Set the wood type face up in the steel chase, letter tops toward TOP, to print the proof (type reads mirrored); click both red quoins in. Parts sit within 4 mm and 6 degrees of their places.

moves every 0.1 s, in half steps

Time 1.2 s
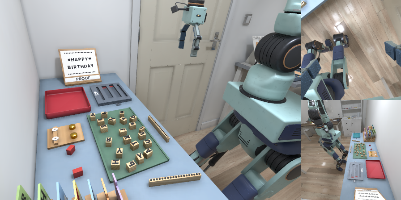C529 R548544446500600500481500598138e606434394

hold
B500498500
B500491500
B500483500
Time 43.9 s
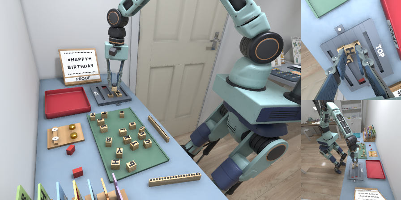C529 R467585440494600498405494470023e538462417

R486512597499468504500e489524569
R488518578499474504500e489526556
R492518547499484504500e493520536
R496514525501492502500e496512518
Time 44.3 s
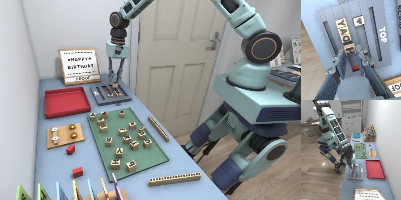C529 R465588455493600496412492454023e536467429

R499506509501496502500e497504505
Re498500501
hold
hold
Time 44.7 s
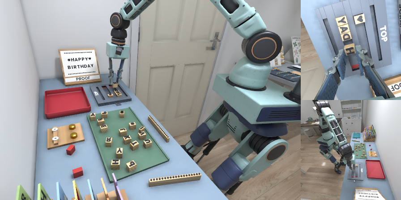C529 R465589456492600496412491453023e536468430

R501506497
R503512495
R503518495
R503520497
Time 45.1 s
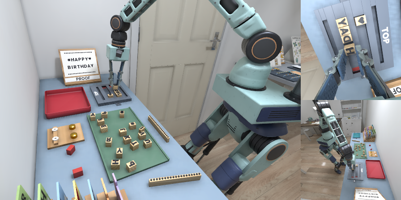C529 R465592455492600496412491453023e535469430

R502516499
R500512500
R502508499
R504504499502500499500
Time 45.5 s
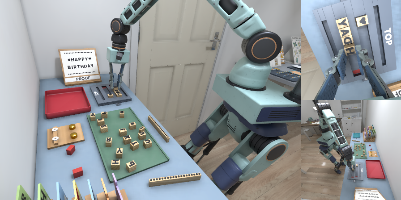C529 R466594455492600496412491453023e534470430

R504504499503500495500
R499504498504500492500
R499510496505500490500
R499510496506500492500
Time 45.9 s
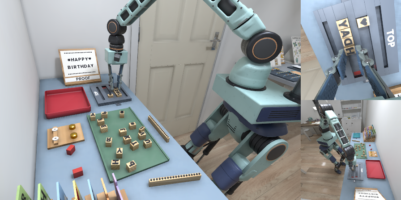C529 R466595454498600499412498453023e532472428

R499510498504500494500
R499506498
hold
R500500500
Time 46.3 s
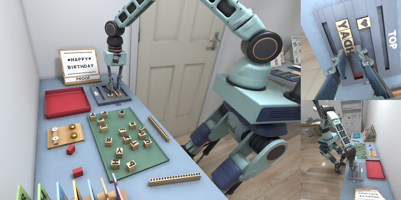C529 R466596454500600501412500453023e530474426

hold
hold
R500500500499500498510
R500500500499500498507
R500500500
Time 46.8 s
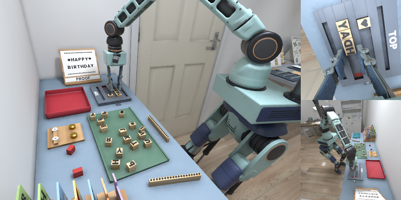C529 R466597454501600500412501453030e530474427

hold
R500496500
R500490500
R501478496
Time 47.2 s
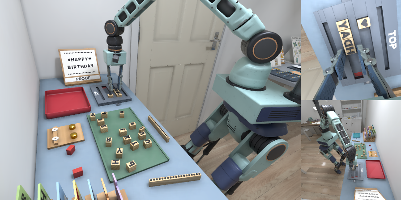C529 R466596454500600500412501453030e530473426

R504464486
R512462467500498500500
R522470440500496500500
R529484415500494500500
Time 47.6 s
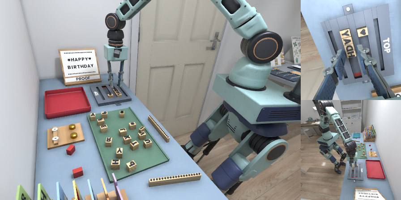C529 R467589448500600500412500452030e535466422

R535494396500494500500
R538500386499492498500e522470440
R539500384499492498500
R538500386499494498500
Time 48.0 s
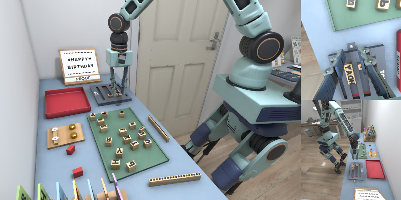C529 R476588422500600500415500447030e540459410

R539500388499494498500
R539500388499492498500
R540500386500492500500
R541498388500492500500
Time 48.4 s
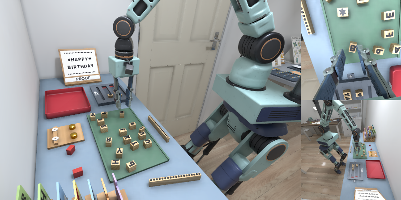C529 R484588397500600501418500442030e546455399

R539500388499492498500
R539500384499492498500e522496444
R540500386499494498500e522498444
R536504400500494500500e516502453
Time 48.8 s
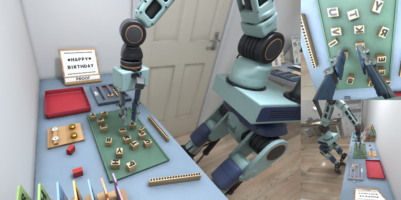C529 R493588372500600501421501438030e550454387

R529512415498494501500e510508461
R522514438497496499500
R511512465
R506508485
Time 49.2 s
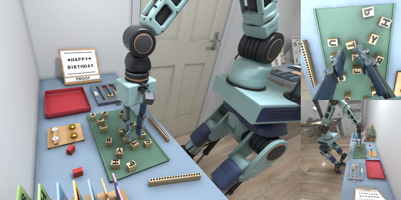C529 R497590358500600500423500436030e552456380

hold
R500500500
hold
hold
R498506501
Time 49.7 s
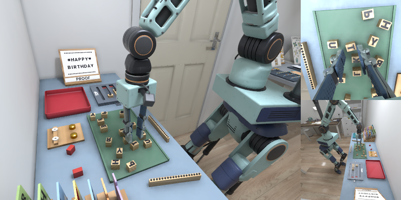C529 R497591357500600500423500436030e551456380

R498512501
R498518501
R500520500
R500520500
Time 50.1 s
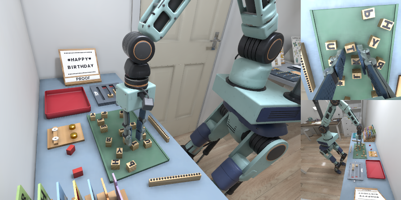C529 R497594357501600500423500436030e549458379

R500514500
R500506500
R500502500
hold
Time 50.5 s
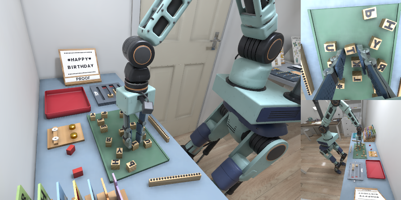C529 R497596357500600500423500436030e548459379

hold
R500500500500498500483
hold
hold
hold
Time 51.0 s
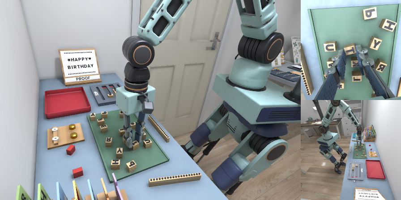C529 R497596357500600500424500435023e548459379

hold
hold
hold
R500494500
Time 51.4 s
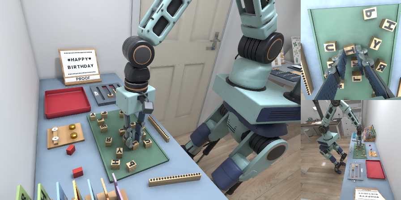C529 R497596357501600500424500435023e548459379

R500484500
R499466503
R496454508501502502500
R490456528
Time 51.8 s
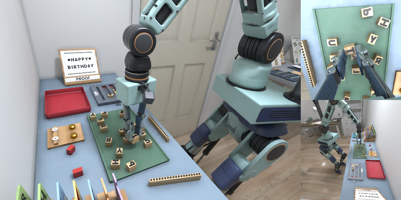C529 R497589358500600500423500436023e552455381

R483466550500502500500
R473482576498504501500
R465494598498506501500
R461498610498508501500e483498545
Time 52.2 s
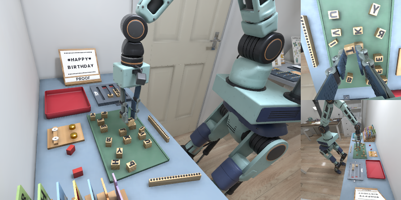C529 R490585377499600499421499439023e552452390

R460500614499508503500
R461500610499506504500
R459500612499506504500
R461500610499506503500
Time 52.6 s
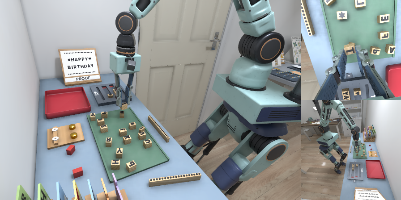C529 R482585402497600497418496443023e548453401

R461500612501506502500
R460500614501508502500e478518547
R461500610499508504500e480520547
R461500612499506504500e479522551
